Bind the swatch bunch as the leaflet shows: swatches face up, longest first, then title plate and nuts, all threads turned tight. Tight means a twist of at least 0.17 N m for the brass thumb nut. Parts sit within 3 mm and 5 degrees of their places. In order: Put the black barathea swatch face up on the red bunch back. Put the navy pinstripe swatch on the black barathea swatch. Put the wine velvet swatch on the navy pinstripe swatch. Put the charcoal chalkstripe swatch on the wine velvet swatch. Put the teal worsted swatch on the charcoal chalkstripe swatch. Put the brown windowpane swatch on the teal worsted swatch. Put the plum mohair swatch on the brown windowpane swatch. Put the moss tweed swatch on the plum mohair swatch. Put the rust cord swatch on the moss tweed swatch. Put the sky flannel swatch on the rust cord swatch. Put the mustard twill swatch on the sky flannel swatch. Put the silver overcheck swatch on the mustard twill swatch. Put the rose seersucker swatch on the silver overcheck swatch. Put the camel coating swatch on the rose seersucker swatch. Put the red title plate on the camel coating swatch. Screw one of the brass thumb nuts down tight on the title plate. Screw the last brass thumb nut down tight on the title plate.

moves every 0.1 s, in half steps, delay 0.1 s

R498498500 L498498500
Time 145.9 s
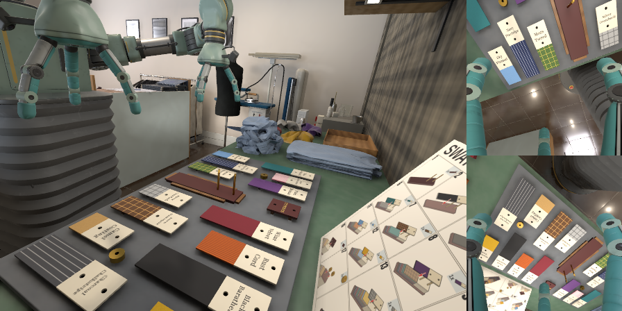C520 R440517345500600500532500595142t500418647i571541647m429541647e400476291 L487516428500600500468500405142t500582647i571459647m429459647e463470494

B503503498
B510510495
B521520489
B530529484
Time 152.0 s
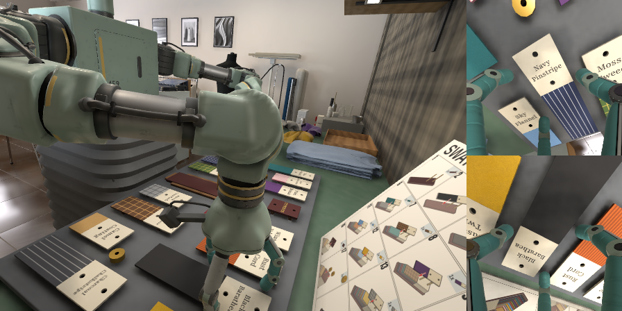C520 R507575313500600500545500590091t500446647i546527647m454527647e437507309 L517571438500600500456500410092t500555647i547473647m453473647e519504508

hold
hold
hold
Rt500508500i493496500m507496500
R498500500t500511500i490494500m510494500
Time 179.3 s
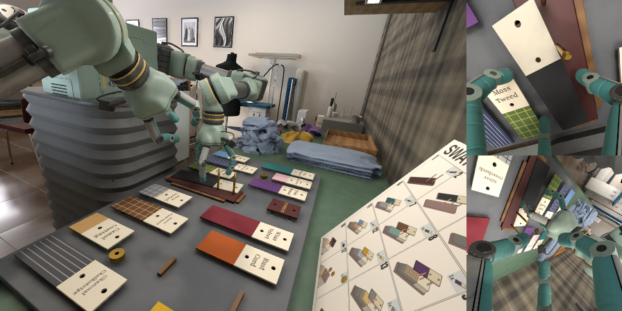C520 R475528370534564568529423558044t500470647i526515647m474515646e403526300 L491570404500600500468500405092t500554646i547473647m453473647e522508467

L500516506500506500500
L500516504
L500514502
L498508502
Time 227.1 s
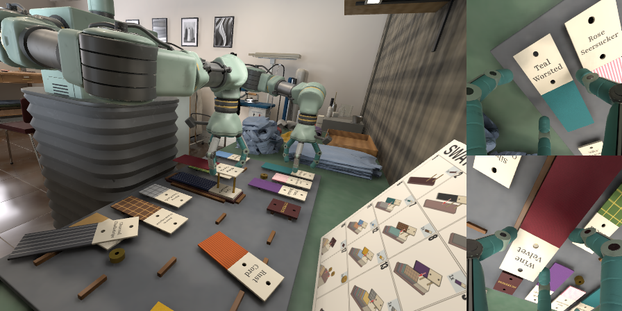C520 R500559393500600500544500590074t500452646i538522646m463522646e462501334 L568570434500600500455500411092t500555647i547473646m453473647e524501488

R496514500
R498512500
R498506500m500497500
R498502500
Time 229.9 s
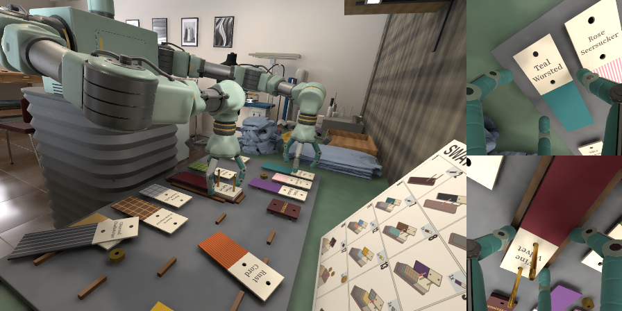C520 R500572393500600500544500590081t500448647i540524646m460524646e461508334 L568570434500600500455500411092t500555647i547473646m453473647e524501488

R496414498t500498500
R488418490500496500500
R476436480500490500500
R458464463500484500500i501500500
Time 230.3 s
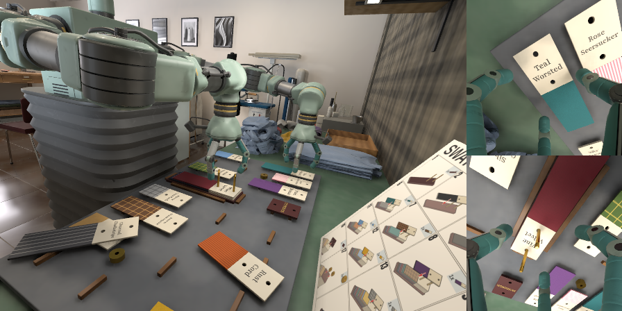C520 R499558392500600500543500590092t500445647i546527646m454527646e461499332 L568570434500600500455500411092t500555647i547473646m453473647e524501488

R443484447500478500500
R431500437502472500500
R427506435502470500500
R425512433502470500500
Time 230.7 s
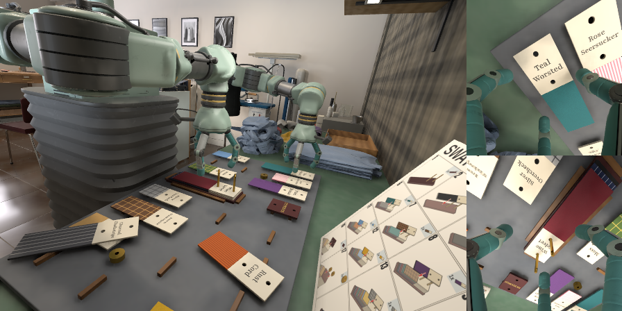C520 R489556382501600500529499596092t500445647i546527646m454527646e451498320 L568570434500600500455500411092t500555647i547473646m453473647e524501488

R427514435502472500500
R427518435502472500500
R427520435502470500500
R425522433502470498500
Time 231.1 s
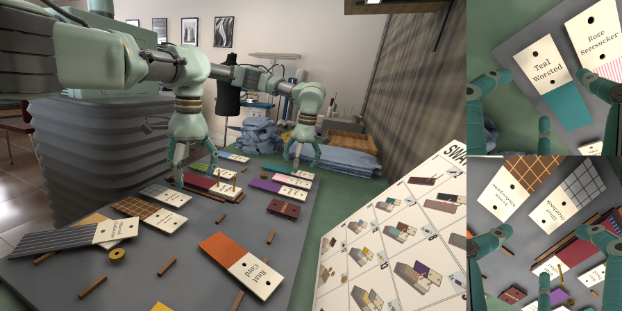C520 R476559370501600502511498599092t500445647i546527646m454527646e437499308 L568570434500600500455500410092t500555647i547473646m453473647e524501488

R425520433502470498500
R427520433502472498500
R427520435502472498500
R427520435504472498500
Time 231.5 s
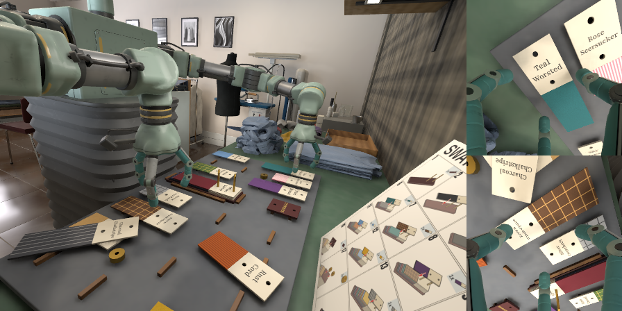C520 R463563358502600504493497600092t500445647i546527646m454527646e419499298 L568570434500600500455500411092t500555647i547473646m453473647e524501488

R427520437502470498500
R433518441502472498500
R441516447502476498500
R456512461502484500500
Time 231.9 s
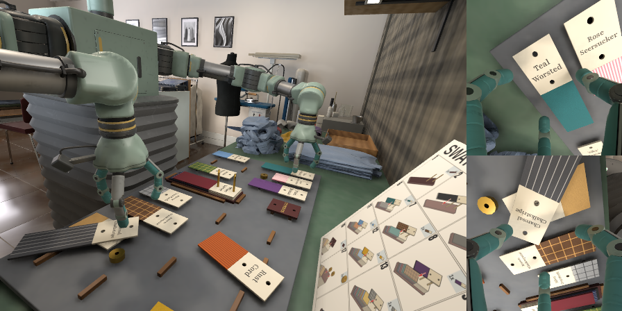C520 R451567346503600506475495597092t500445647i546527646m454527646e399499292 L568570434500600500455500410092t500555647i547473646m453473647e524501488

R470506474500488500500
R484502488
hold
hold
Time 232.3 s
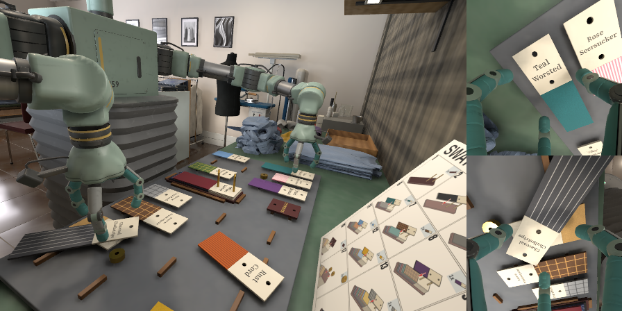C520 R446569341502600507468495595092t500445647i546527646m454527646e393499291 L568570434500600500455500411092t500555647i547473646m453473647e524501488

hold
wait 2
R500498504
hold
hold
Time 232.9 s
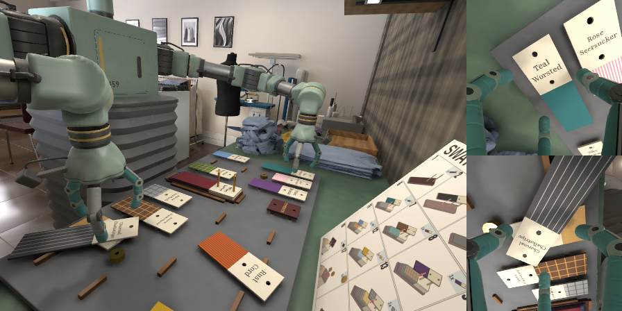C520 R446569342502600506468495595092t500445647i546527646m454527646e393499291 L568570434500600500455500411092t500555647i547473646m453473647e524501488

hold
R500504502500500498500
R500510502
R500516502
R500518500
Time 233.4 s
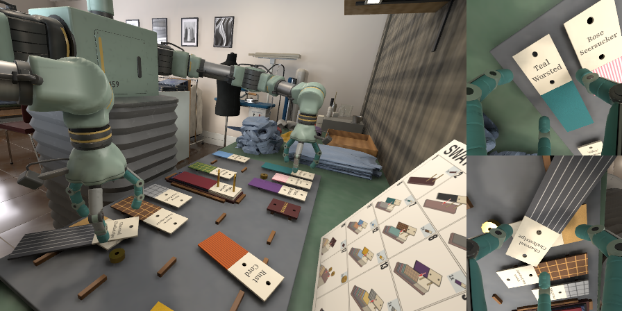C520 R447570342503600506468495595092t500445647i546527646m454527646e393500292 L568570434500600500455500411092t500555647i547473646m453473647e524501488

hold
R498504500
hold
R498498502
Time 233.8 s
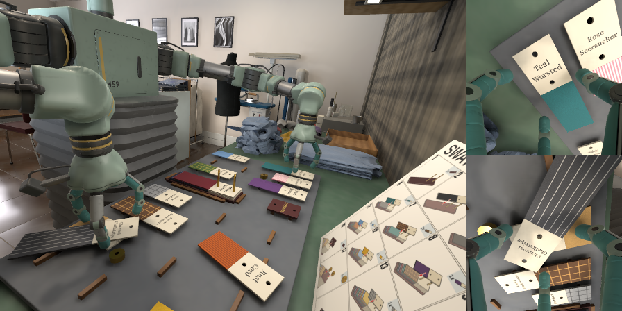C520 R447572342503600506468495595092t500445647i546527646m454527646e393501292 L568570434500600500455500410092t500555647i547473646m453473647e524501488

hold
Rt500504500i496498500m504497500
R498498502498500500500t500512500i490494500m511493500
R498498502498500502500i490494500
Rt500512500i490494500m510494500
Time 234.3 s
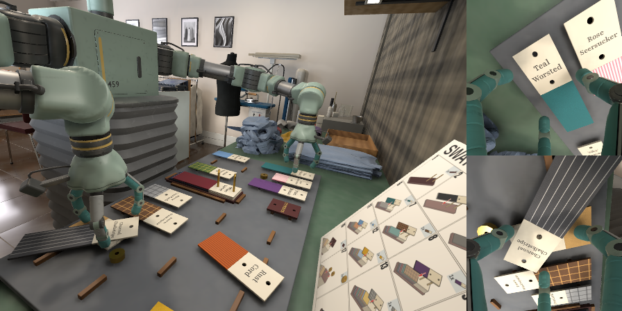C520 R447573342503600506468495595078t500452647i541524647m460523646e394501292 L568570434500600500455500411092t500555647i547473646m453473647e524501488

Rt500512500i490494500m510494500
Rt500512500i490494500m509495500
Rt500501499i498498499m502499499
Rt500499499i498498498m501500499
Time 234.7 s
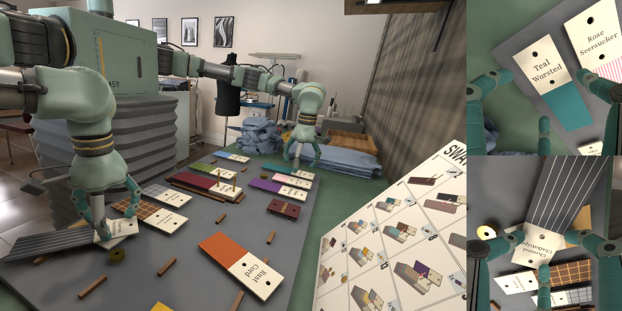C520 R447572342502600505468496595055t500464647i532520647m471517646e394501292 L568570434500600500455500411092t500555647i547473646m453473647e524501488

hold
hold
R500494502
R500492502t500504500i496497500m503498500
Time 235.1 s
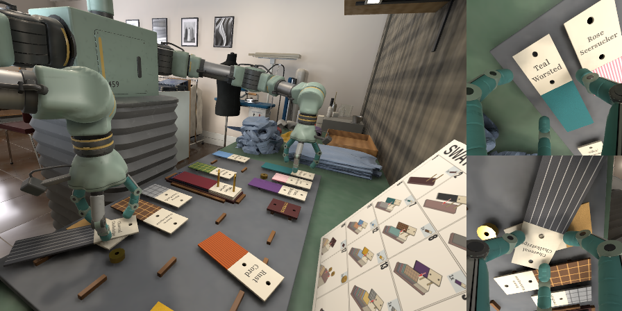C520 R447572342502600506468495595056t500463646i531518645m470517645e394501292 L568570434500600500455500411092t500555647i547473646m453473647e524501488

R500490502
R498490502i496497500m503498500
R498488500i500500501m500500501
R498484500i500500501m500500501
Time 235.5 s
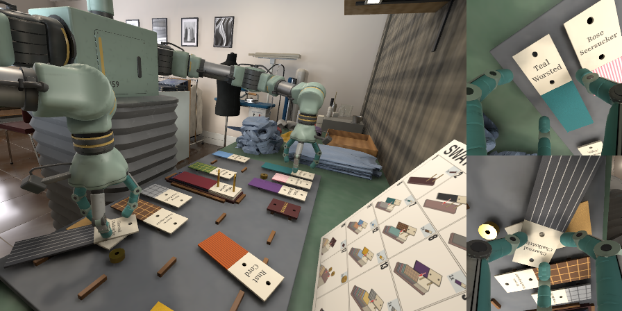C520 R447571342502600506468495595048t500467646i527516645m473516645e394500292 L568570434500600500455500411092t500555647i547473646m453473647e524501488

R498484500t500501501
R498488502t500501500i498499500m502499500
Rt500504500i495497499m505497499
Rt500501500i499500500m500499500
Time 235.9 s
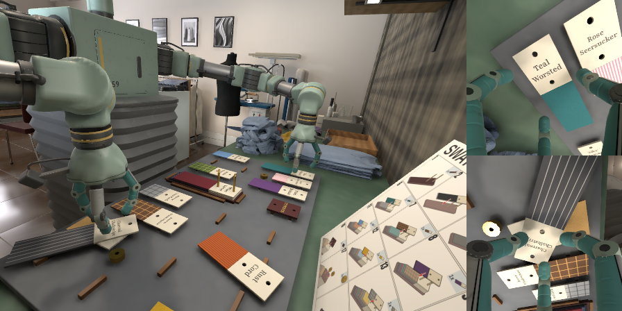C520 R447569342502600506468495595047t500468646i527516646m473516646e394499292 L568570434500600500455500411092t500555647i547473646m453473647e524501488

Rt500502500i498499500m502499500
R492498498500498500500t500496500i504502500m496502500
R484498496498494500500t500487501i512507501m488507501
R476498494498492500500t500480501i518510501m481511501
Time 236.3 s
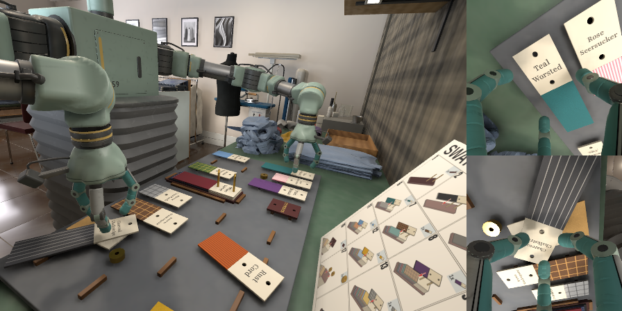C520 R446569341502600505467496594051t500465646i529517646m472516646e393499291 L568570434500600500455500411092t500555647i547473646m453473647e524501488

R472498492498490500500t500483500i516509500m483510500
R472498490498490498500m489506500
R470496490498490498500i505503500
R470496490498488500500
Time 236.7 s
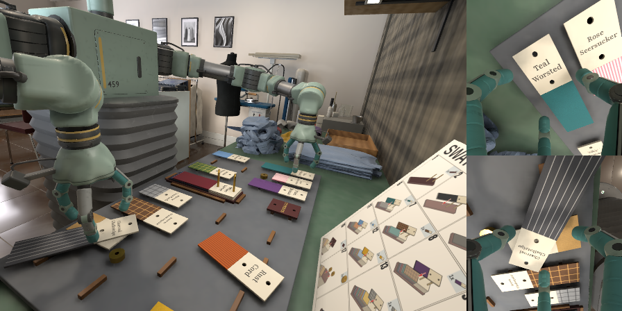C520 R441569340502600504461497592086t500448647i544525646m455526647e388498291 L568570434500600500455500411092t500555647i547473646m453473647e524501488

R470498490498488500500
R472498492498488500500
R472500492498490500500
R480508494
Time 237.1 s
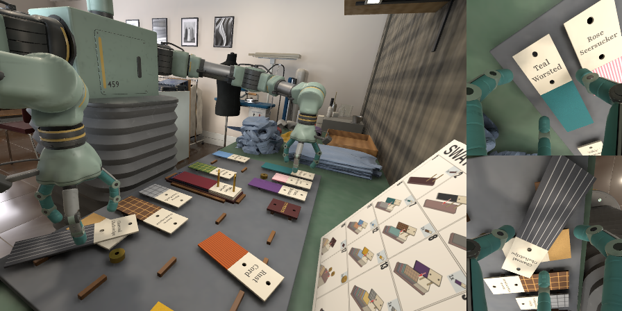C520 R436569338502600503454498589088t500448647i545526647m455526647e382497291 L568570434500600500455500411092t500555647i547473646m453473647e524501488

R488516496
R496520500
R498518502
R500512502
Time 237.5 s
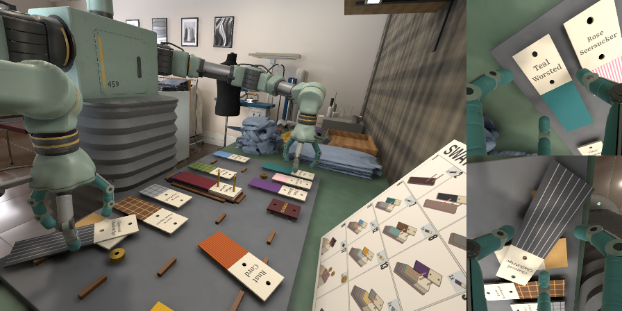C520 R434573337502600503453498588088t500448647i545526647m455526647e381499291 L568570434500600500455500411092t500555647i547473646m453473647e524501488

hold
hold
hold
Rt500504500i497498500m503499500
Rt500512500i490494500m510494500
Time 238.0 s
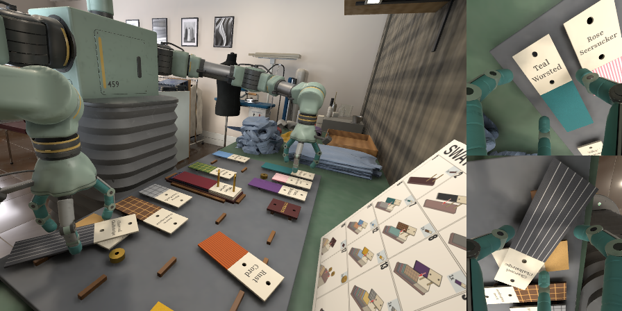C520 R435573337502600503453498588087t500449647i545526647m455526647e381499291 L568570434500600500455500411092t500555647i547473646m453473647e524501488

Rt500512500i490494500m510494500
Rt500512500i490494500m510494500
Rt500498500i489494500m511494500
Rt500500499i493496500m507495500
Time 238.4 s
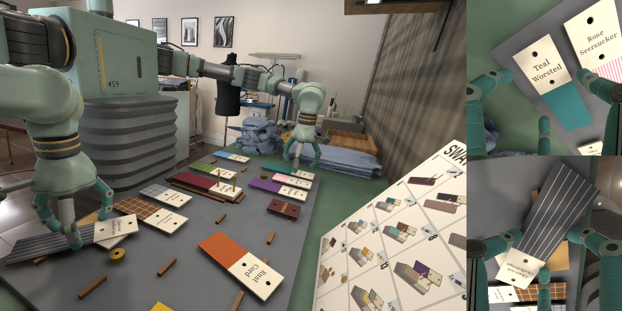C520 R435573337502600503453498588065t500459647i534521647m465520647e381499291 L568570434500600500455500411092t500555647i547473646m453473647e524501488

Rt500505499i495496498m505497498
Rt500509499i496497498m503497498
Rm503498498
hold
Rt500507499
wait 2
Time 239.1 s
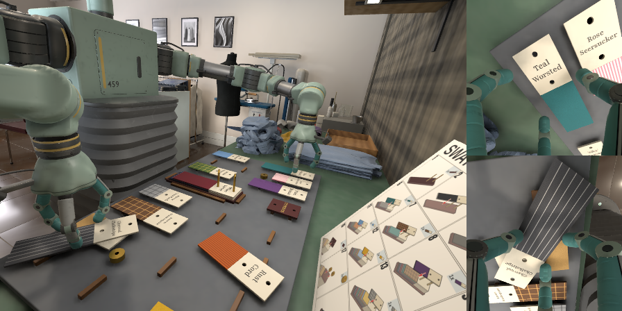C520 R435573337502600503453499588057t500460646i529519646m471519646e381499291 L568570434500600500455500411092t500555647i547473646m453473647e524501488

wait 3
R496498502
R496496502
R498492502
R498490502
R500488502
R498486502
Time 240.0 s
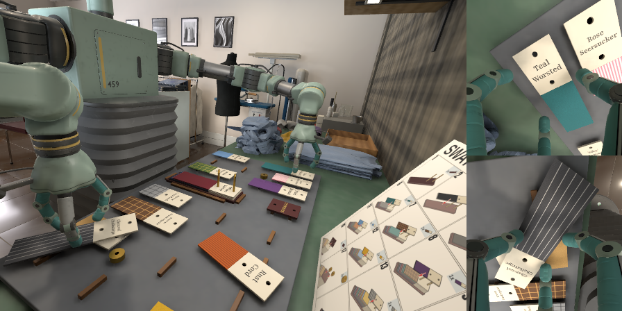C520 R434572337502600503453498588057t500460647i529520646m471520646e380499291 L568570434500600500455500411092t500555647i547473646m453473647e524501488

R500480502
R498476502
R498476502
R498476500
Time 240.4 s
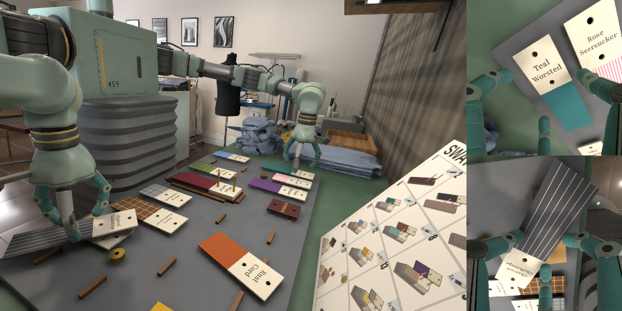C520 R434569337502600503453498588057t500461647i529520646m471520645e380497291 L568570434500600500455500411092t500555647i547473646m453473647e524501488

R500478500
R500482502
R498488502
R498494502
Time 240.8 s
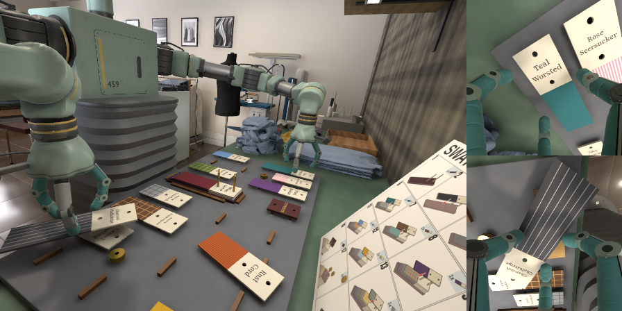C520 R434566337502600503453498588057t500460647i529520646m471520645e380496291 L568570434500600500455500410092t500555647i547473646m453473647e524501488

hold
hold
R504496506500502500500
R510494514500504500500
R522490526500510500500
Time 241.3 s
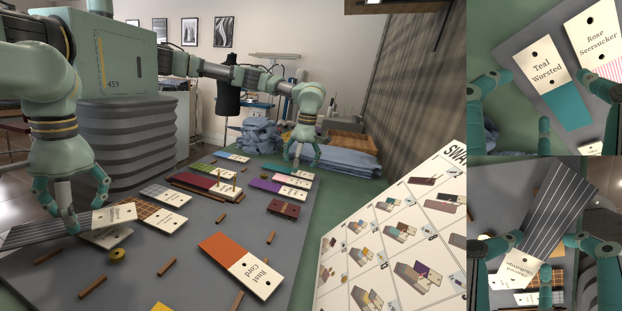C520 R435565338502600503454498589057t500460647i529520646m471520645e381496291 L568570434500600500455500411092t500555647i547473646m453473647e524501488

R532488538498516502500
R547484549498522502500e600502505
R555482559498526502500e616498511
R561478567498530502500e622504516
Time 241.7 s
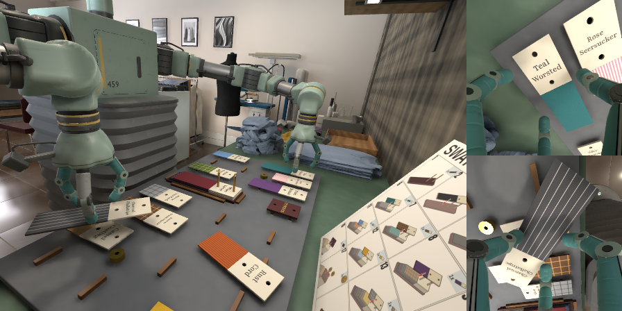C520 R443563346501600502466498594057t500460647i529520646m471520645e397496292 L568570434500600500455500411092t500555647i547473646m453473647e524501488

R563478569498530502500e624508526
R563478569500530502500e618510535
R563480569500530500500e610506537
R563480569500530500500
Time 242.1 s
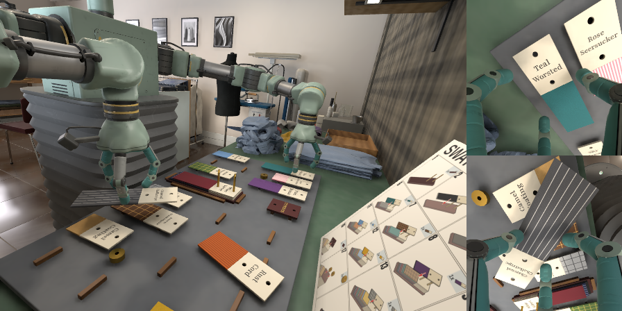C520 R454560358500600501484499599057t500460647i529520646m471520645e418498297 L568570434500600500455500411092t500555647i547473646m453473647e524500488

R563480569498530500500
R563478567498530502500
R563478567498530500500
R563484567498532500500
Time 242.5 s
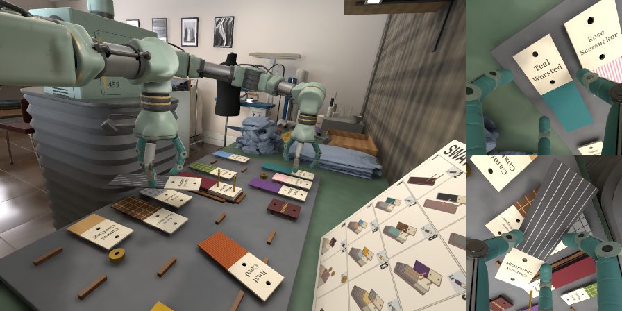C520 R466556370499600500503500600057t500460647i529520646m471520645e437498307 L568570434500600500455500411092t500555647i547473646m453473647e524501488

R563490567498532500500
R561496567498530500500
R561498567500530500500
R563498567500530500500
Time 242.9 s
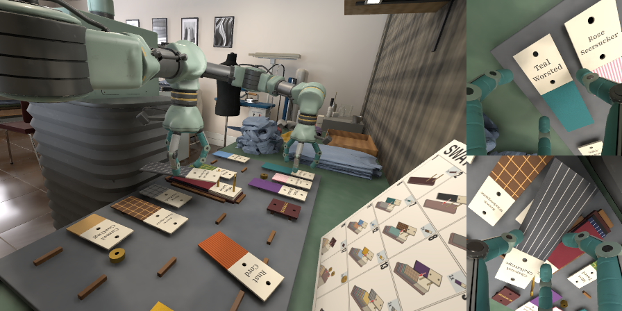C520 R478555383498600499523502597057t500460647i529520646m471520645e451499319 L568570434500600500455500411092t500555647i547473646m453473647e524501488

R563498567500530498500
R557498561498528498500
R547500551498524498500
R532502538500518500500
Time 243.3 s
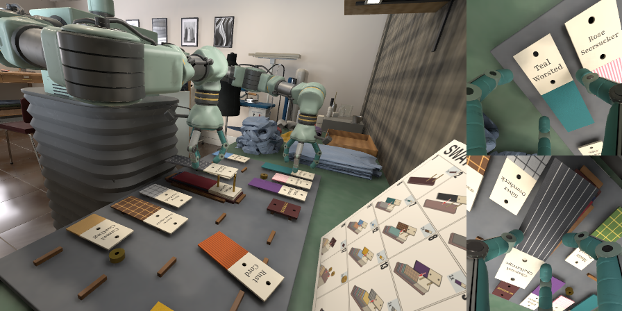C520 R489556394498600498540502592057t500460647i529520646m471520645e461501332 L568570434500600500455500411092t500555647i547473646m453473647e524501488

R520504524500510500500
hold
R502500502500502498500
hold
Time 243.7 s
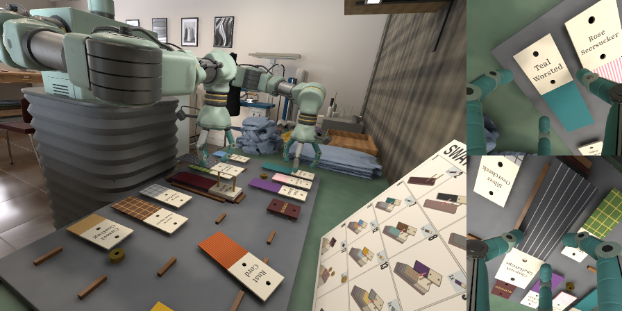C520 R492556397498600498544503590057t500460647i529520646m471520645e463501335 L568570434500600500455500411092t500555647i547473646m453473647e524501488

hold
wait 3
R494498498
R494498496
hold
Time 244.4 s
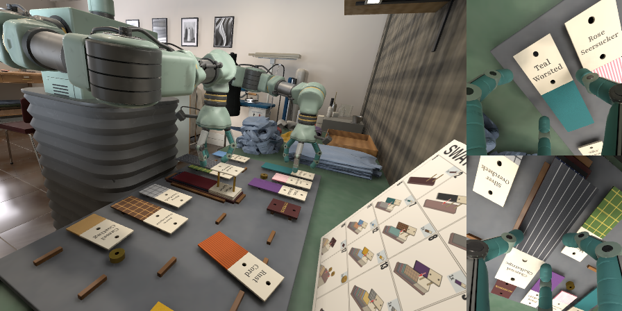C520 R491557397498600498544502590057t500460647i529520646m471520645e462502335 L568570434500600500455500411092t500555647i547473646m453473647e524501488

hold
hold
R498498500 L494504500
R498500500 L494512500
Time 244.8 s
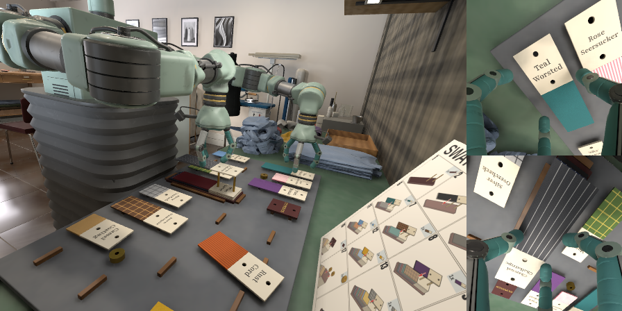C520 R491557397498600498544502590057t500460647i529520646m471520645e462502335 L568570434500600500455500411092t500555647i547473646m453473647e524501488

R498504500 L494518500
R498508500 L496516500
R496512500 L496510498
R496514500
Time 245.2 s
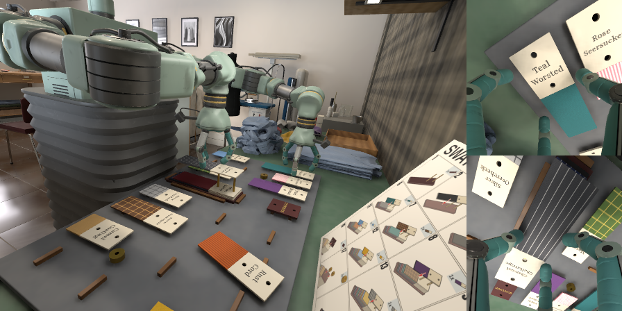C520 R491558397498600498544502590057t500460647i529520646m471520645e462503335 L568574434500600500455500411092t500555647i547473646m453473647e523503488

R498510500
R498506498500500500500 L496496500
hold
R496500498
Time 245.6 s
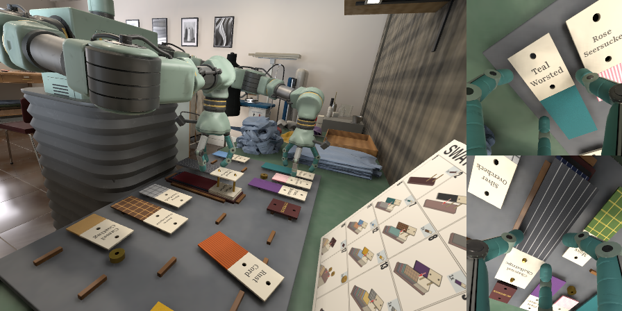C520 R491560397498600498544502590057t500460647i529520646m471520645e462504335 L568574434500600500455500411092t500555647i547473646m453473647e523503488

R496500498
hold
R498500500
R496502502
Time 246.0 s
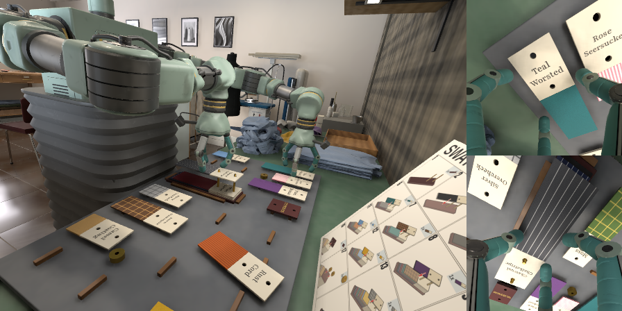C520 R491561397498600498544502590057t500460647i529520646m471520645e462504335 L568574434500600500455500411092t500555647i547473646m453473647e523503488

R496510502
R496520500
R498534498
R498542498
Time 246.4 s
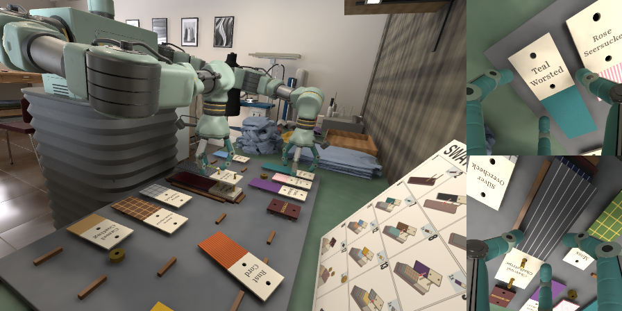C520 R491564397498600498544502590057t500460647i529520646m471520645e462507335 L568574434500600500455500411092t500555647i547473646m453473647e523503488

R498542498
R498532498
R498518500
hold
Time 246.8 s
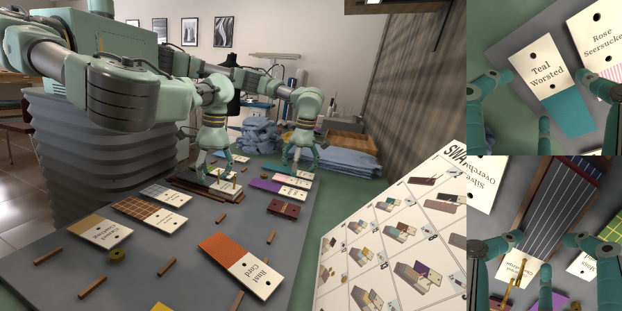C520 R491571397498600498544502590057t500460647i529520646m471520645e461511335 L568574434500600500455500411092t500555647i547473646m453473647e523503488

hold
hold
R498496498t500504499i501497500m499497500 Lt500492500i493504500m507504500
Rt500497500i508501501m493501501 Lt500488500i490506500m510506500
R498494498t500489500i516506501m485506501 Lt500489500i490506500m510506500
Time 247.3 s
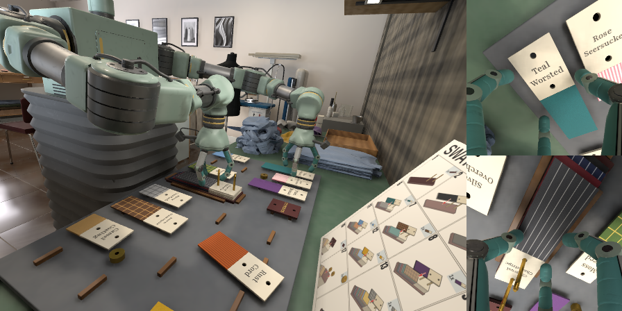C520 R491571397498600498544502590058t500460647i530519646m470519646e461511336 L568574434500600500455500410081t500548647i542476646m458476647e523503488

R496492500t500486500i517508501m483508501 Lt500488500i490506500m510506500
R496480500i512507500 Lt500488500i490506500m511506500
R498464500 Lt500491500i493504500m504502500
R498442500502500498500 Lt500499499i498502499m503502499
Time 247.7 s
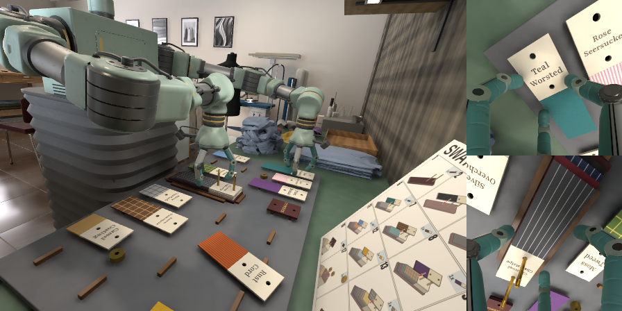C520 R491568397498600498544502590091t500446647i546527647m454527647e461509335 L568574434500600500455500411061t500539648i532480647m468480647e523503488

R496426496 Lt500499498i498503498m502503498
R486432480502500498500
R474450460502500498500 L498494500i499502499
R457476435 L496492498
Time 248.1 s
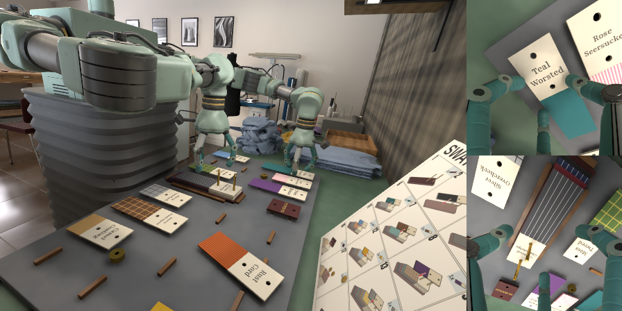C520 R490557394500600499544501590092t500446647i547527647m453527647e460502331 L568574434499600500455500411059t500540646i531481645m469481646e523503488

R445496415 L496488498
R439518403 L496488498
R437534401 L498484500
R439546403 L498480500
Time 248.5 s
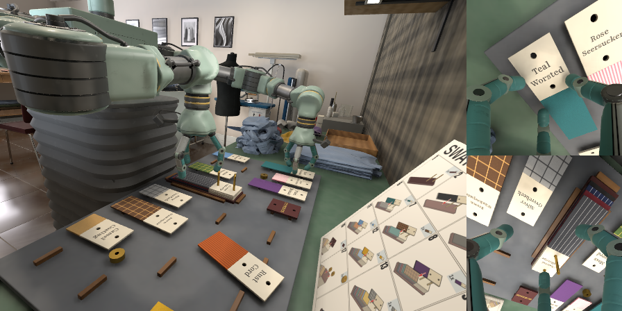C520 R480559378500600500544500590092t500446647i547527647m453527647e447504316 L568572434500600500455500411059t500540646i531481645m469481646e523502488

R441552409 L496470500
R445550417 L488458496
R451544427 L476450488
R465530444 L452456475
